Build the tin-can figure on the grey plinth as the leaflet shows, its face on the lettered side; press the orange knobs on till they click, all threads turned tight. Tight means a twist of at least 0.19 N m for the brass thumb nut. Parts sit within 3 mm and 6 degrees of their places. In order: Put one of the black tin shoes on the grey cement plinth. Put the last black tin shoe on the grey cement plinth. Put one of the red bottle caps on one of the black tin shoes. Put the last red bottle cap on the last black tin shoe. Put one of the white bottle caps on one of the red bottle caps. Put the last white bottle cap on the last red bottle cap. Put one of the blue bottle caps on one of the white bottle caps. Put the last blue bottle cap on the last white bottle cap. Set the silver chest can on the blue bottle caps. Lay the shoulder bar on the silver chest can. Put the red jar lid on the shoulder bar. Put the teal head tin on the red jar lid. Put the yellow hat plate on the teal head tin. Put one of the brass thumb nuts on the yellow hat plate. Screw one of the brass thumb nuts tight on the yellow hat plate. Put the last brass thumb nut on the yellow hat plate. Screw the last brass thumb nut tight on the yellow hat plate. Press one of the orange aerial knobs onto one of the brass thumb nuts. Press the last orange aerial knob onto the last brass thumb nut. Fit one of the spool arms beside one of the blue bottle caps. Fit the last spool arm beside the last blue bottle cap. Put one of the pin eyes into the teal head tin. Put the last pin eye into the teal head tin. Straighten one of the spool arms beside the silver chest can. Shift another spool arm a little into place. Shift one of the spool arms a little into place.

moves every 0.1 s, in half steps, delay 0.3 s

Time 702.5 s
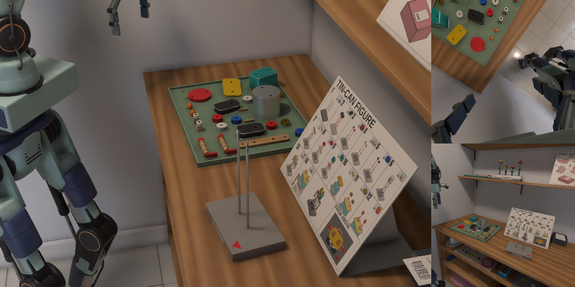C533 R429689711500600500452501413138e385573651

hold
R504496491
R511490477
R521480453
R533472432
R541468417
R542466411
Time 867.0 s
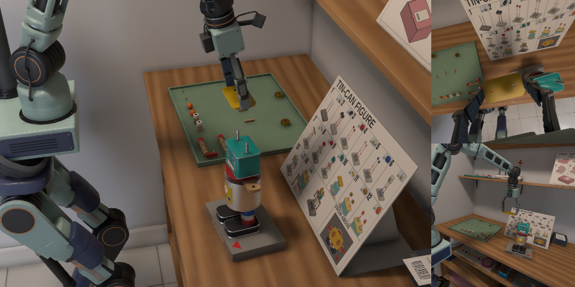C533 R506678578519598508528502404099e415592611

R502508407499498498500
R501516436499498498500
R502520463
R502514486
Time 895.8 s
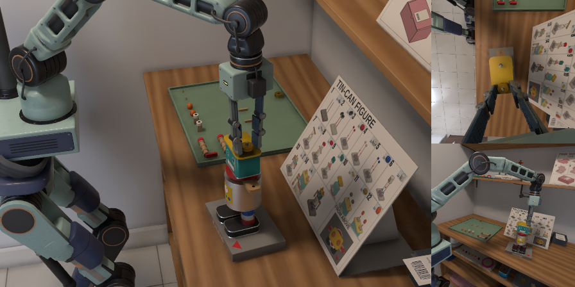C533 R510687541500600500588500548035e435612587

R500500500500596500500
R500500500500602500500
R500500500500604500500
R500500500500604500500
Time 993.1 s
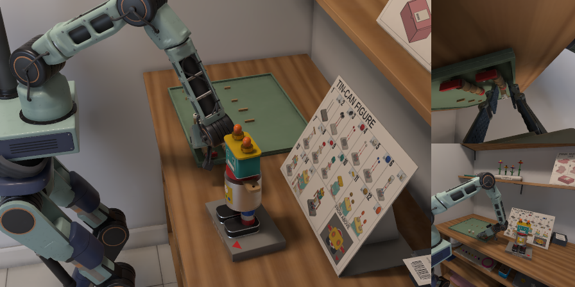C533 R481746638481559579403501476026e454629596

hold
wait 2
R500482500
R499462494
R493444472496496500500
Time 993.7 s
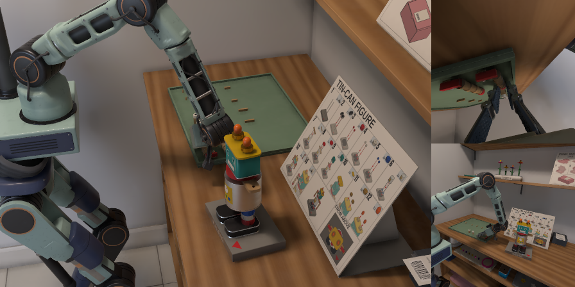C533 R481746638481559579403501476017e454629596

R486434451493490499500
R479438437487482497500
R476448431483476497500
R478458430478474496500
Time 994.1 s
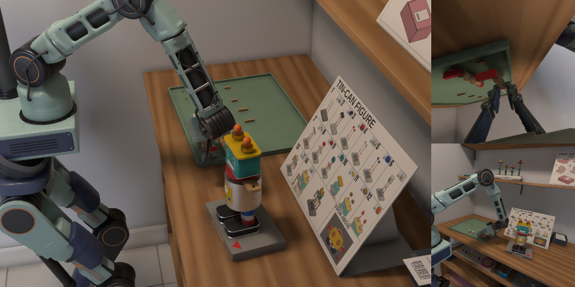C533 R480739635481560578403501476017e450623597

R481464431477472494500
R483468430476470492500
R485472431477470489500
R487472430478468487500
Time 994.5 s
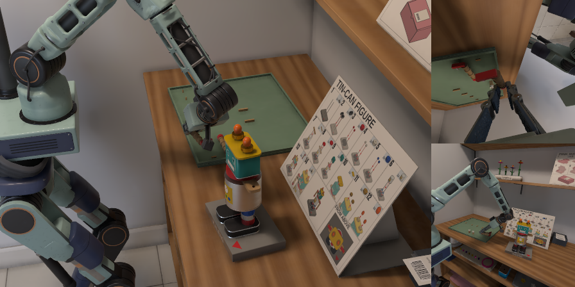C533 R476727621472569566408500462017e443613600

R487472430478470487500
R489476429478472487500
R491478429479470486500
R492476428480470483500
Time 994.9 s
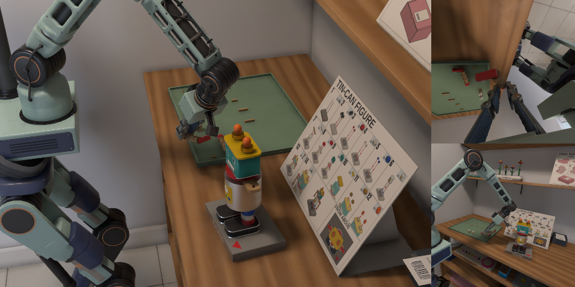C533 R472721606466582547418499443017e437606604

R495478428482472482500
R497480428484472481500
R499482427484472481500
R502480425485472479500
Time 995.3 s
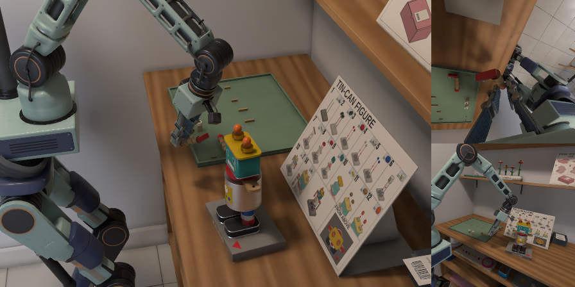C533 R470715591468591526432497427017e430601606

R503482427486470478500
R506484428486472478500
R510486427488472477500
R512486427490472476500
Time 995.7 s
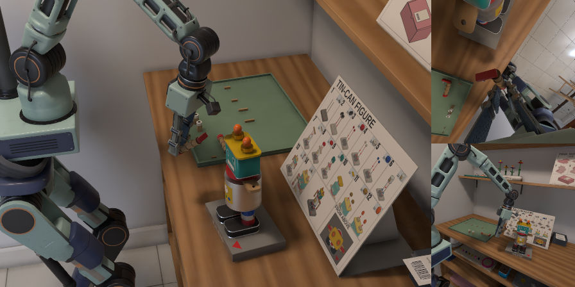C533 R469712577477597511446497416017e422596607

R516488427492474475500
R521490427492472475500
R524492427494472474500
R527496430495472473500
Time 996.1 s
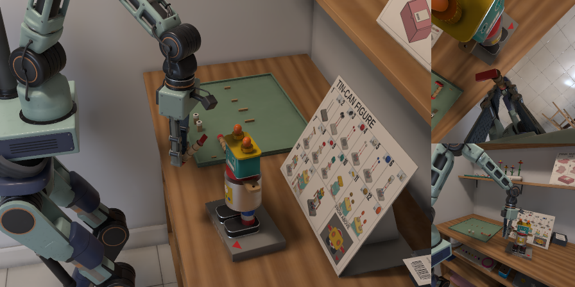C533 R471708559495600498467497406017e415593605

R532498430497472472500
R536500434499472471500
R540502437499474471500
R546508441502474472500
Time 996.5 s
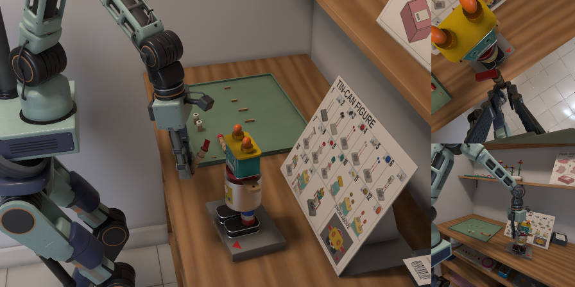C533 R476706543515599495487497401017e412593600

R552512447504472473500
R556518456504474473500
R560522463506474472500
R562528475506478477500
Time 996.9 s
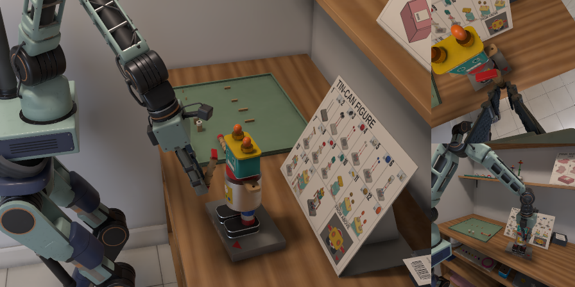C533 R485707529535594500507497400017e412598587

R563532488507480478500
R563540509507484483500
R559546524504488487500
R544540529503494492500
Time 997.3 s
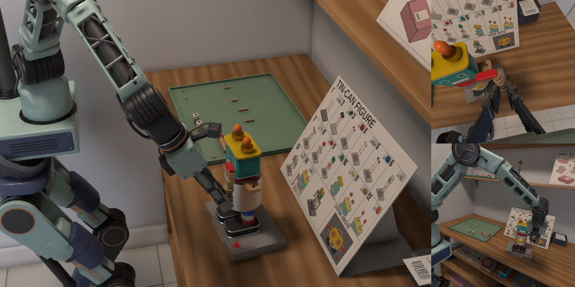C533 R497711521550586511525498403017e413608571

R523528528
R510512520502500499500
hold
hold
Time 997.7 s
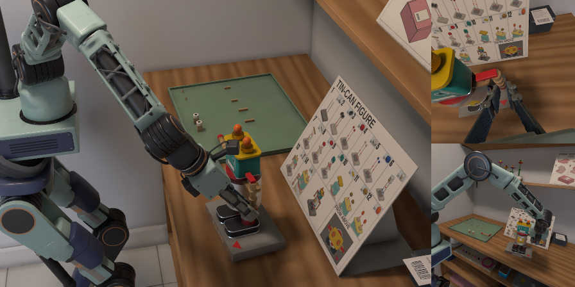C533 R509720524556580520534499406017e417618563

R498502501
hold
R500504500
R503506501497498499500
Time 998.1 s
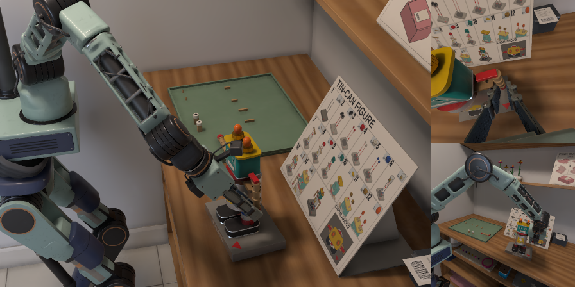C533 R510721526556580520534500406017e418618563

R503508501
R502508499
R500508500
R500508500
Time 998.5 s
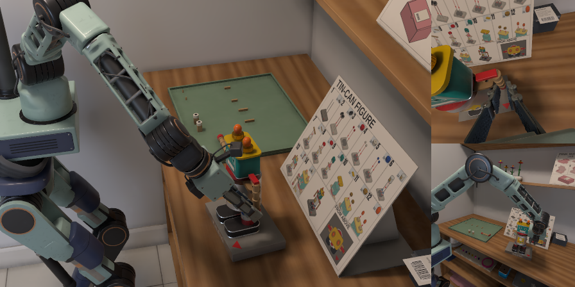C533 R510722526556580520534499406017e418619562

R500510500
R500510500
R500510500
R500514500
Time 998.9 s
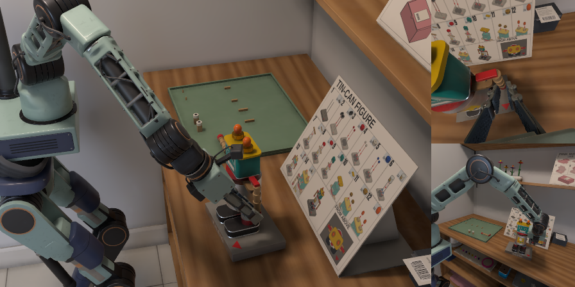C533 R511724526556580520535498406017e418619562

R499518498
R499522498
R502502499500500500500
R501502497499500503500
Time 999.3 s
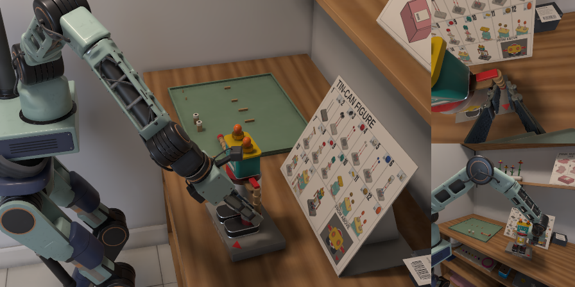C533 R511725526557580520535498406017e418620561

hold
hold
hold
hold
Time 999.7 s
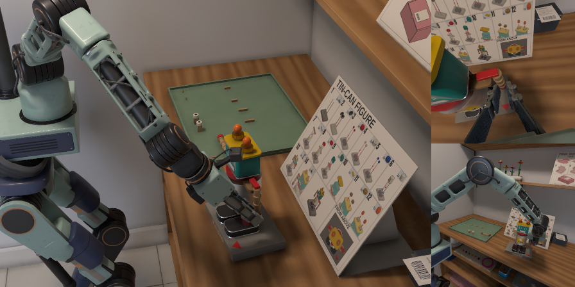C533 R511725526557580520535499406017e418620561

R498494501
R498488501
hold
hold
hold
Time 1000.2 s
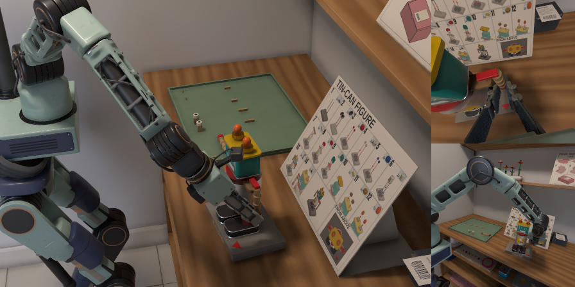C533 R511725526557580520535499406017e418620561

hold
R502500499497498499500
R504504498496498500500
R502508499
R500510500
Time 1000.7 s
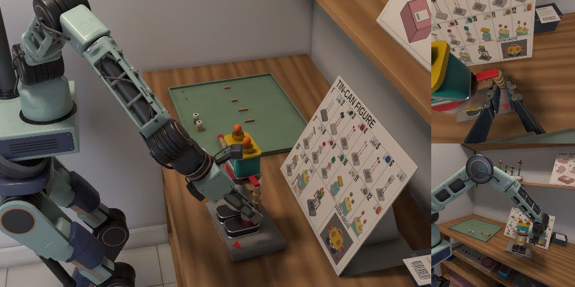C533 R511724526557580520535498406017e418619562

R500512500
R500512500
R500512500
R500510500
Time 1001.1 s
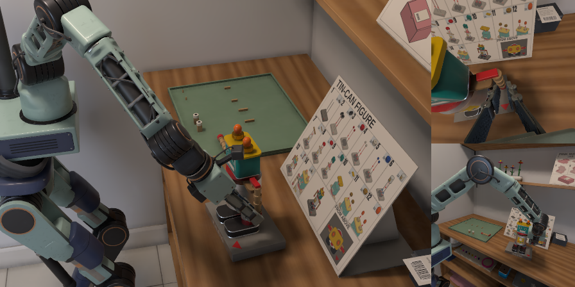C533 R511725526556580519536497407017e418620562

hold
hold
hold
R498502501499498498500
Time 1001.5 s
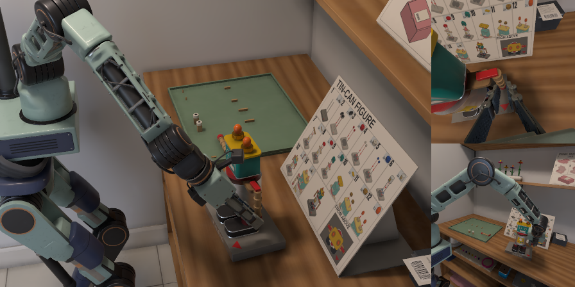C533 R511727526556580519536497407017e419621561

R497504504
R496506502
R498508501500500500500
hold
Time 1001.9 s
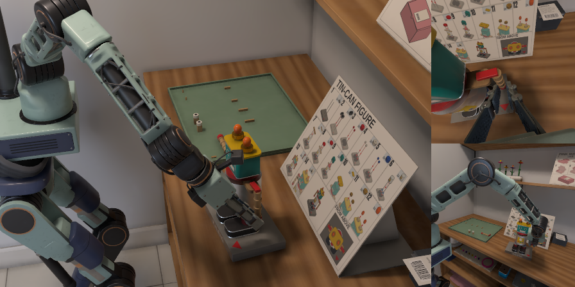C533 R511728526557580519537496407017e418621560

hold
R500500500500500500500
hold
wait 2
R500500500500500500510
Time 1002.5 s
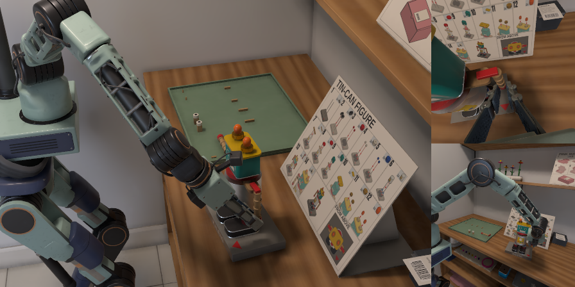C533 R511728526557580520537497407017e418622560

R500500500500500500504
hold
hold
hold
R500504500
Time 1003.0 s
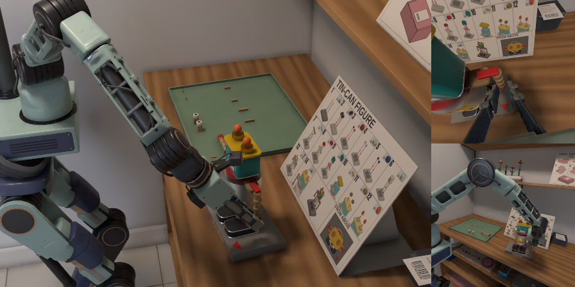C533 R511728526557580520537497407022e418622560

R499504503498500501500
hold
R499500503
hold
hold
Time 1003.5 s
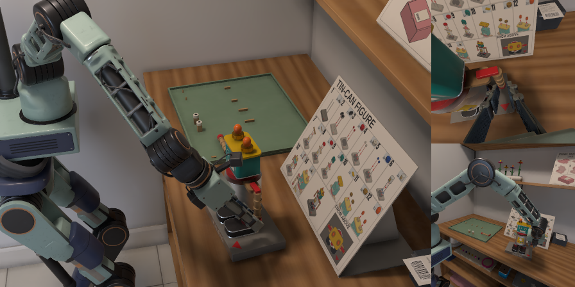C533 R511729526557580519537497407022e418622560

hold
R500500500500500500503
hold
R498500501500500500505
hold
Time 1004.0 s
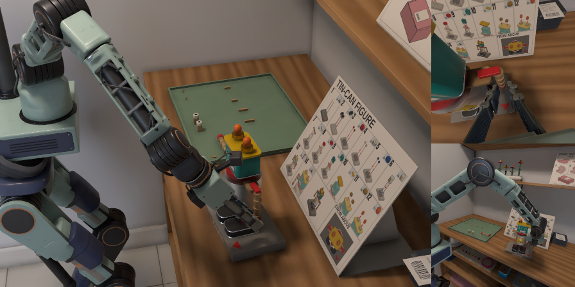C533 R511729527557580519537496407022e418621560

R500500500500500500507
hold
hold
hold
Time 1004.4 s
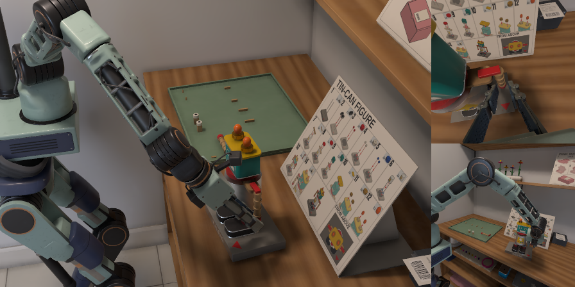C533 R510729527557580519537496407028e418621560

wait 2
R489484496
R476466492
R458444488500498500500
R444432488502494499500
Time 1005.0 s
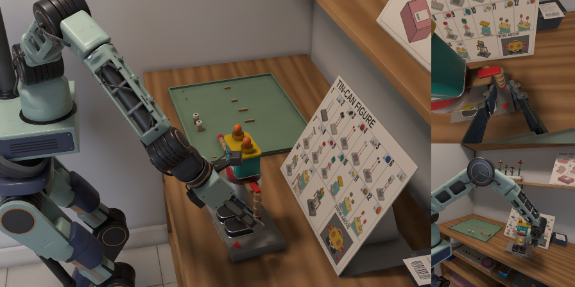C533 R510729527557580519537496407035e418621560

R429424493502488499500
R421424504502482499500
R418430519502476499500
R416442534504470498500
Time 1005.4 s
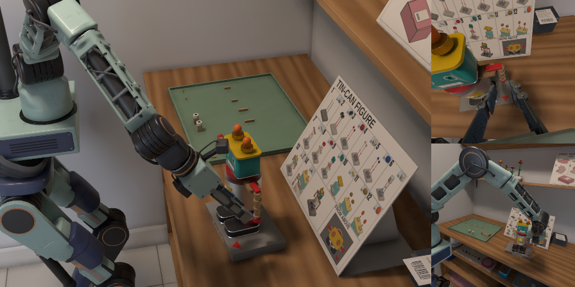C533 R502718525557580520538496408035e411614563

R417454549505466497500
R421464565505466497500
R432478582504466498500
R443488594504464498497
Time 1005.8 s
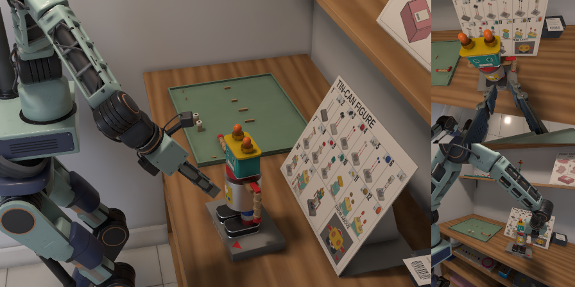C533 R484703529554579530553496415035e400605568

R457502600504466500500
R468510608504466500500
R481518613504464500500
R493524609504464500500
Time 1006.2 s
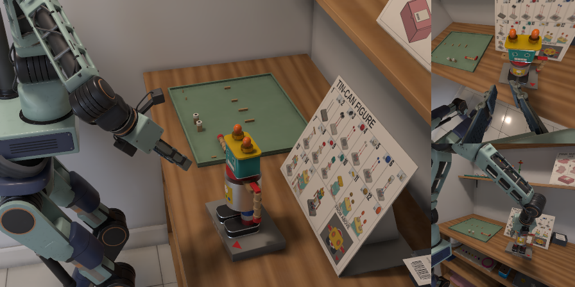C533 R469698545546577543571496430033e394599576

R503530608506466499500
R510530607504466500500
R516532606504466500500
R523536603504468500500
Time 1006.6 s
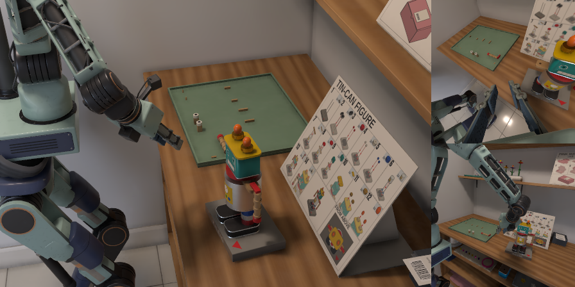C533 R465702568534576555587497450032e394596581

R528538598504468500500
R533538600504468500500
R537540595504468500500
R540542592503468501500
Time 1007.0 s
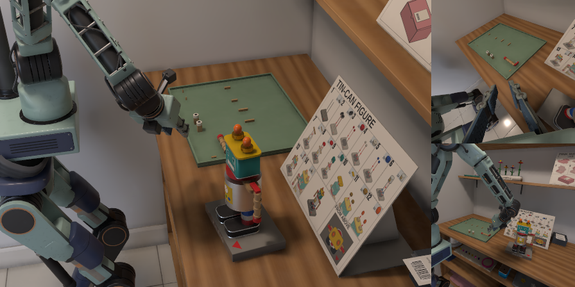C533 R468709591520574564596498472032e401598580

R544542590503468501500
R546542591504470500500
R550544585503472501500
R550546580502476499500
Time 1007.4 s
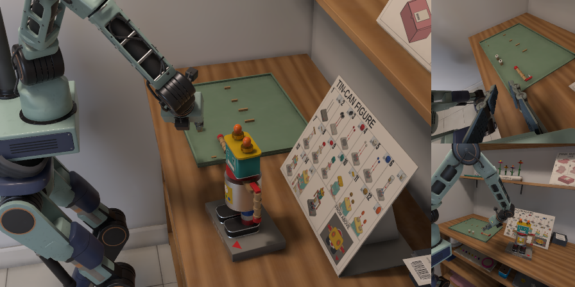C533 R476718611502572569600500497032e415605576

R550548576502482499500
R543544563502490499500
R534538545
R521530528499500498500
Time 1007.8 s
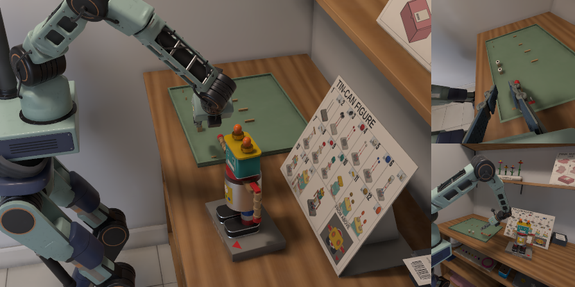C533 R487728631486570570598500520032e434618577

R509516509
hold
hold
hold
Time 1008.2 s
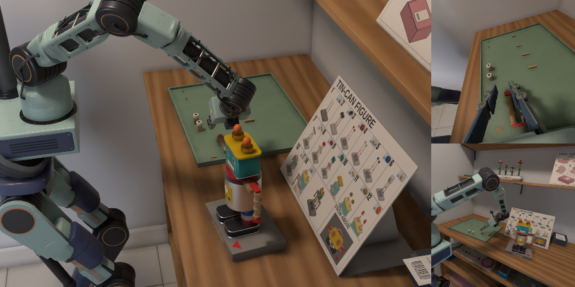C533 R494735641482569570597501525032e445627580

R500512500
R500524500
R500534500499500498500
R500536500
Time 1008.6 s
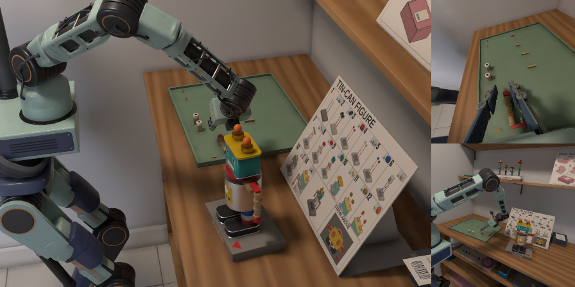C533 R495737641482570569597500525032e445628580

R498532501
R500520500
R500510500
hold
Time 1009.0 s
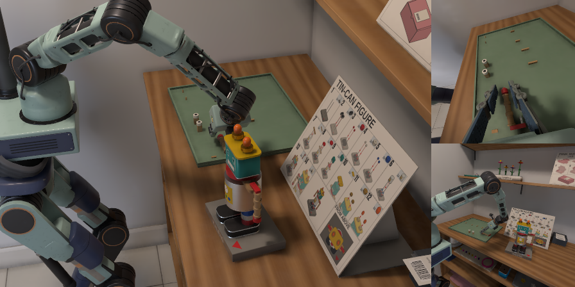C533 R494743641483570569597499525032e447632579

hold
R500498500500500500468
hold
hold
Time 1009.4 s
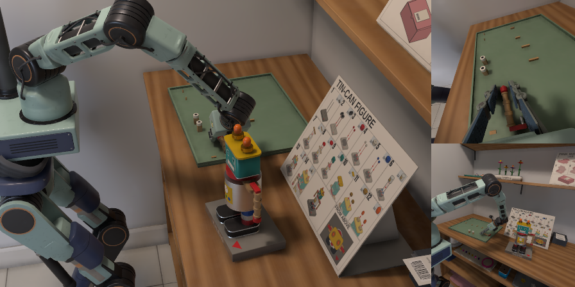C533 R494746641483570569597499524032e448633579

hold
hold
hold
hold
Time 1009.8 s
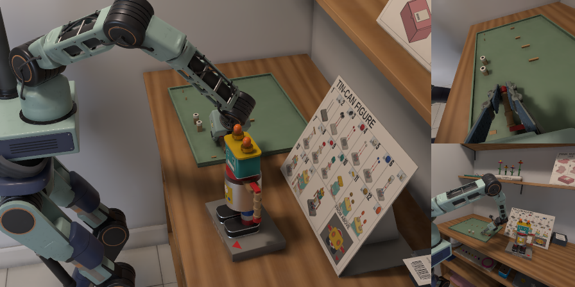C533 R494746641483570569597499524018e448633579

hold
R500482500
R502460499497502499500
R502446495492508497500
R502440490486512498500
R503444483480518497500
